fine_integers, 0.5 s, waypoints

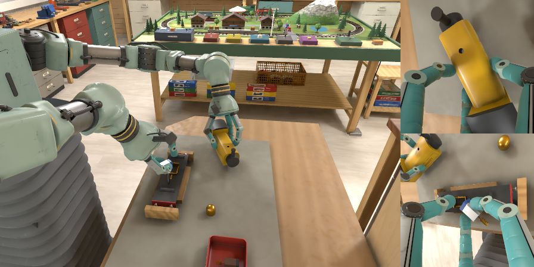R 490 17 132, 37 41 -84, -56 -62 -55, 25, tips 0 -28 147, 15 5 146, -16 6 147. L 640 217 65, 21 -40 -89, -93 -37 -5, 51, tips 0 44 146, 21 -15 145, -27 -16 145. Base. Camera 660 -509 574, -13 83 -55, 99 14 -1
49039,1719,13213,-24168,9212,-2822,2473,0,-2812,14654,1484,510,14611,-1624,592,14710,64024,21730,6535,23610,-16152,6017,5106,0,4374,14648,2073,-1531,14495,-2671,-1590,14523,0,0,0

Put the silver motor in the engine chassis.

49189,7992,11316,-25503,342,-37,969,0,-2829,14658,298,276,14060,-413,437,14259,64025,21749,6583,23609,-16148,6004,3597,0,2166,14053,1867,62,14095,-2596,-405,14251,8,1,-2
